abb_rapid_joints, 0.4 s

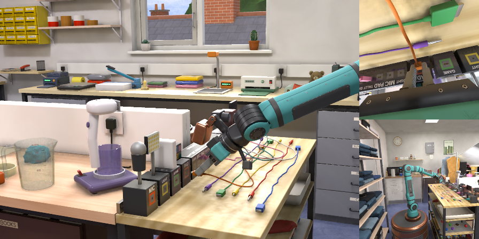R joints -46 -10 122 -37 31 51, 535 392 51, 66 24 -71, -35 94 0, 16. Base. Camera -344 1385 471, 68 -70 -19, -72 -69 -3
MoveAbsJ [-46.0,-10.0,121.9,-36.5,31.2,51.1], vmax, fine, tool0;
g_MoveTo 15.7;
Set_base [0.0,0.0,0.0];

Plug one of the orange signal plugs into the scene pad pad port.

MoveAbsJ [-45.7,-9.4,121.5,-36.5,31.0,51.2], vmax, fine, tool0;
g_MoveTo 0.0;
Set_base [0.1,0.0,0.0];
